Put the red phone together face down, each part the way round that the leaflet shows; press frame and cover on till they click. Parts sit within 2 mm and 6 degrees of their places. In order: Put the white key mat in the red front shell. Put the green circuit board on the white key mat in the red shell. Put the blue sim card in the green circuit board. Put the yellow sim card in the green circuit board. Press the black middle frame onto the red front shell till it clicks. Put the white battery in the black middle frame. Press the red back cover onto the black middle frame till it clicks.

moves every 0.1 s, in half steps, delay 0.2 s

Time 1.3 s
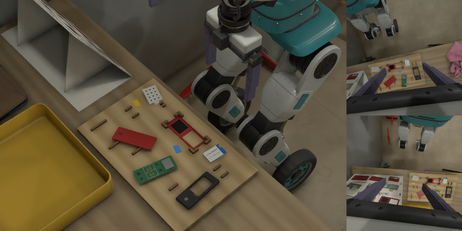C553 R471741535500600500559500419128e455701604 L525753469500600500559500419128e600681469

hold
B500500495
B502500483
B503500466
L496500500 B504500451
R498500502 L496500502 B505500440
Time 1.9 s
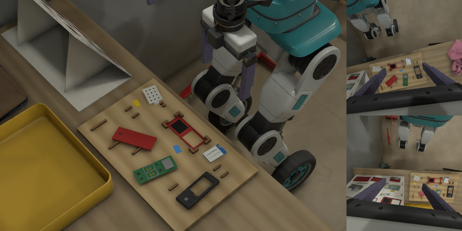C553 R468741540500600500554500416128e456701609 L519753470500600500554500416128e594681467

R498500504 B506500435
B507499433
B506499437
B505500445
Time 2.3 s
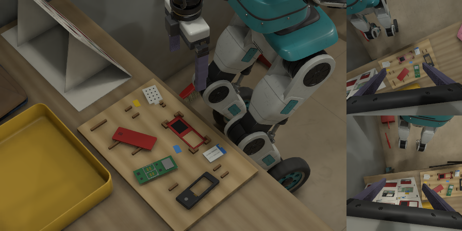C553 R459741559500600500537500407128e460701630 L495753481500600500537500407128e568681464

B504500457
L502500498 B502500472
R500500498 B501500489
R502500496 L504500498
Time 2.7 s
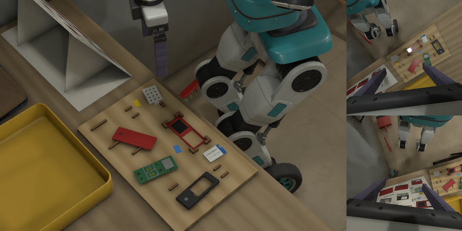C553 R454741574500600500524500403128e465701643 L480753492500600500524500403128e550681464

hold
hold
hold
L499520508500504500460
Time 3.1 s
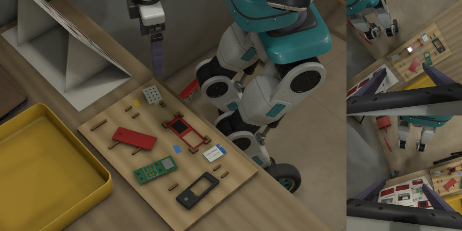C553 R455741573500600500524500403128e465701643 L480753491500600500524500403128e550681464

L499544514502512502460
L497566520504532504460
L498576524504552506460
L498578526505564510460
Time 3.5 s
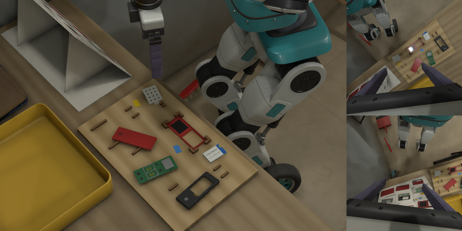C553 R455741573500600500524500403128e465701643 L480761494499600502512502401100e548684462

L496574524507570512467
L498570522505574512500
L498568522503576514500
L498568524503574516500
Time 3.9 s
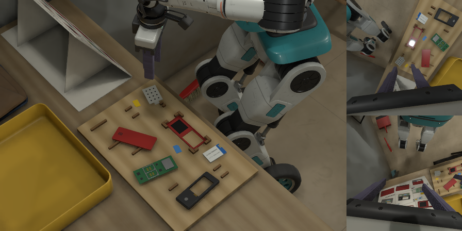C553 R455741573500600500524500403128e465701643 L479778499494600507460504408049e546692457

L496572522503572516500
L497576520501562514500
L497576520501550514500
L497566514501532510500e476512504
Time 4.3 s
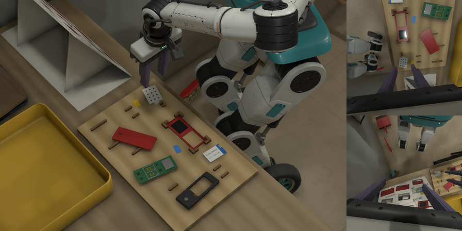C553 R455741573500600500524500403128e465701643 L478794504489598514419499441049e543700454

L496552506500514504500
L496532502
L500516500
L500504500
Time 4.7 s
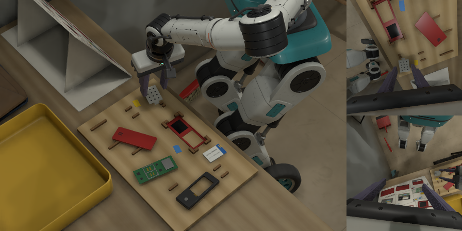C553 R454741573500600500524500403128e465701643 L478806507487598516411495455049e538703455

hold
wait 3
L498506502
L496514506500502500500
L494522506
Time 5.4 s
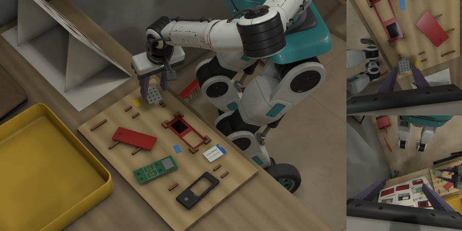C553 R455741573500600500524500403128e465701643 L478806507487598516411495454049e537703455

L494522504
L498516502
L500510502
hold
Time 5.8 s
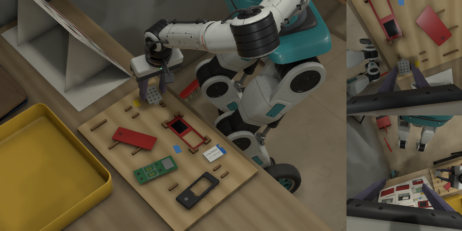C553 R454741573500600500524500403128e465701643 L477811508487598516411496455049e534704456

hold
hold
L500500500500500500489
hold
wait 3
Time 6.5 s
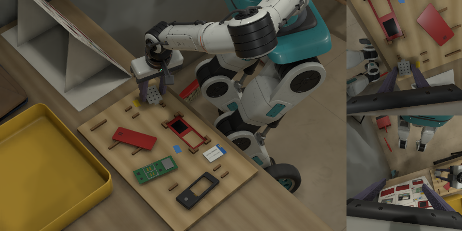C553 R455741573500600500524500403128e465701643 L477812508487598516411495455049e534705456

hold
hold
L500500500500500500496
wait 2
L502478496
L509458487
L527456462498496496500
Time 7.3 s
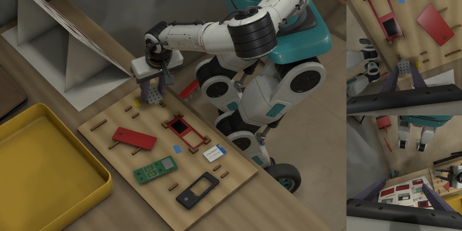C553 R454741573500600500524500403128e465701643 L477811508487598516411495455040e535704456

L545468436493490492500
L554482422491486491500
L558494418489482487500
L560500415487480485500
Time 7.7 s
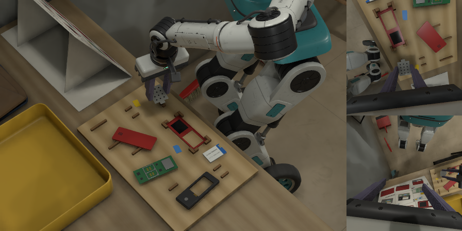C553 R455741573500600500524500403128e465701643 L484803498489599513413496451040e550704451

L558502416485482487500
L556510420487484489500e565538483
L551520428489488491500
L534534449494492494500
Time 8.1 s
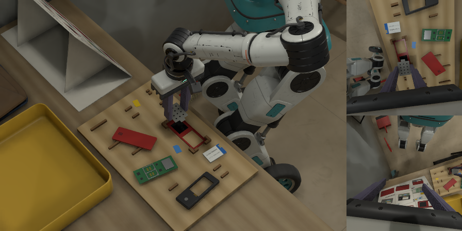C553 R455741573500600500524500403128e465701643 L496803480496600504420499440040e564710447

L518540473496496496500
L507530489
L502516496
hold
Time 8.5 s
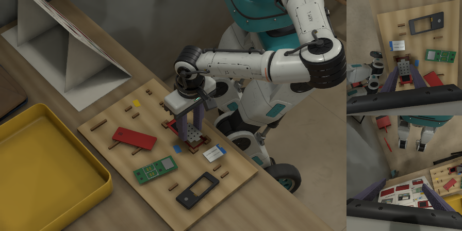C553 R455741573500600500524500403128e465701643 L503810471500600500423500436040e568715446

L500502500
hold
hold
hold
hold
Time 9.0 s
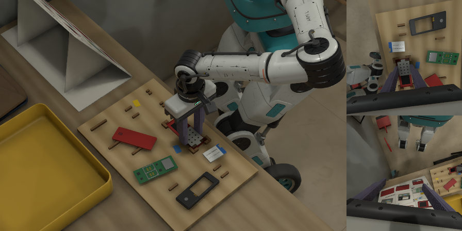C553 R455741573500600500524500403128e465701643 L503811471500600500423500436040e568715446

hold
L504502498
L508502497
L506504498
L502504498500498500500
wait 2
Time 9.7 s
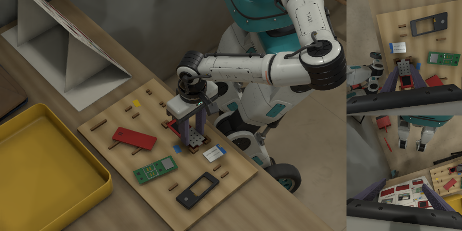C553 R455741573500600500524500403128e465701643 L504812470500600500424500435040e569716446

L500500500500500500514
L500500500500500500504
hold
hold
hold
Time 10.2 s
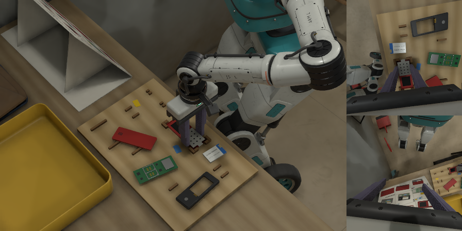C553 R455741573500600500524500403128e465701643 L504812470500600500424500435054e569716446

hold
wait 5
L500498500
L500496500500500500470
hold
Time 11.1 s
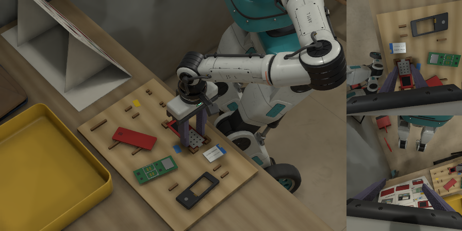C553 R455741573500600500524500403128e465701643 L504812470500600500424500435044e569716446

hold
hold
hold
hold
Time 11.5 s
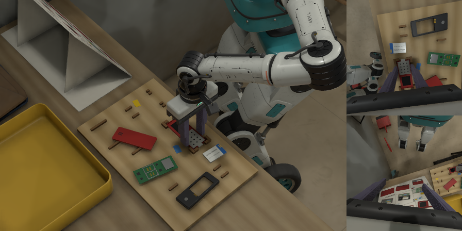C553 R455741573500600500524500403128e465701643 L504811470500600500424500435032e569716446

hold
L500498502
hold
L498500500
hold
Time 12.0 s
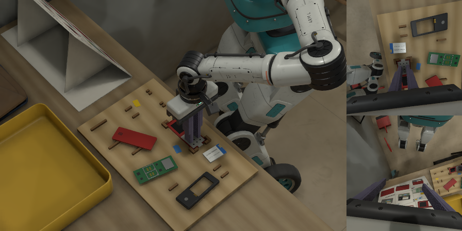C553 R455741573500600500524500403128e465701643 L504811471500600500424500435014e569716446

hold
L500502502
L500506502
L500508500
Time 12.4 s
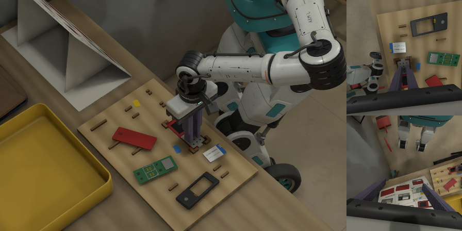C553 R455741573500600500524500403128e465701643 L504811471500600500424500435014e569716446

L502506498
L504504496
L504504494
L504504496
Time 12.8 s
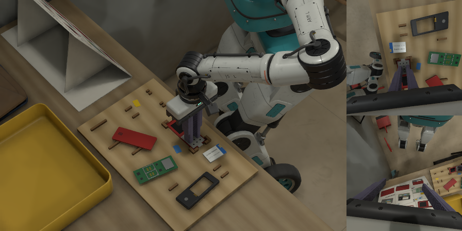C553 R455741573500600500524500403128e465701643 L504812471500600500424500435014e569716446

L504498496
L504494498
L498494502
L498496504500500500532
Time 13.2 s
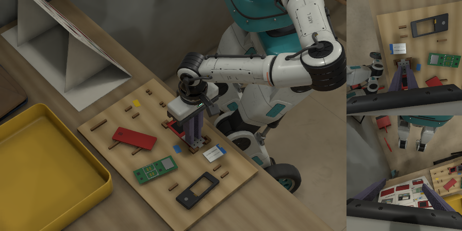C553 R455741573500600500524500403128e465701643 L504811470500600500424500435014e570717446

L498498502
hold
hold
hold
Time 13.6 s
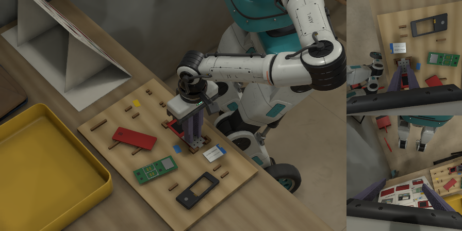C553 R455741573500600500524500403128e465701643 L504811470500600500424500435040e570716446

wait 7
L500502500500500500468
hold
hold
hold
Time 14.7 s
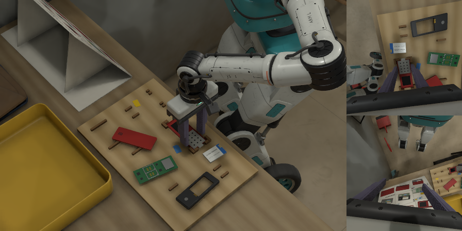C553 R455741573500600500524500403128e465701643 L504811470500600500424500435046e570716446

hold
hold
hold
hold
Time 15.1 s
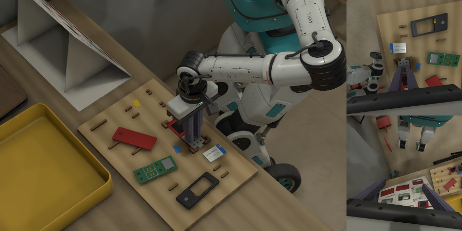C553 R455741573500600500524500403128e465701643 L504811470500600500424500435014e570716446

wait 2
L502500498
hold
L502502500
L500506500
L500510500
L498506502
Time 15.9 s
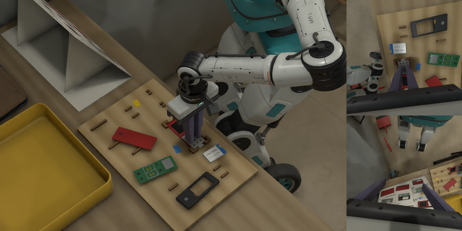C553 R455741573500600500524500403128e465701643 L504811470500600500424500435014e570717446

hold
L496504504
hold
L498498502
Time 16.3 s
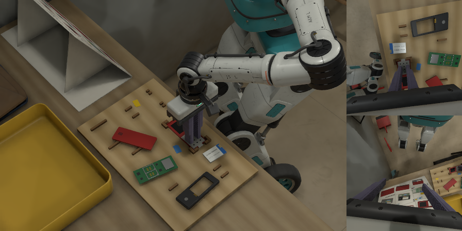C553 R455741573500600500524500403128e465701643 L504812470500600499424500435014e568715446

L500494502
L502492500
L504496498500500500532
hold
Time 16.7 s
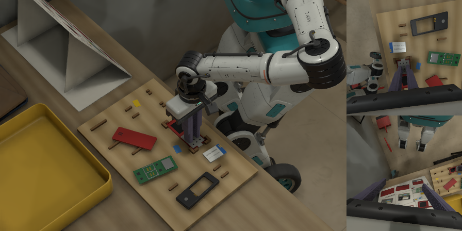C553 R454741573500600500524500403128e465701643 L504811471500600500424500435014e569716446

L500500498
hold
hold
hold
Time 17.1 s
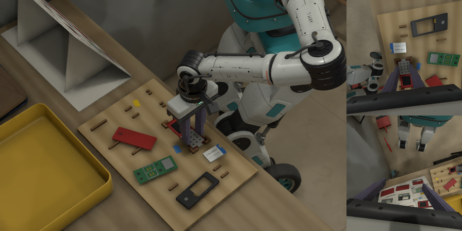C553 R455741573500600500524500403128e465701643 L504811470500600500424500435046e570716446

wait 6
L500502500500500500468
hold
hold
L498500500
hold
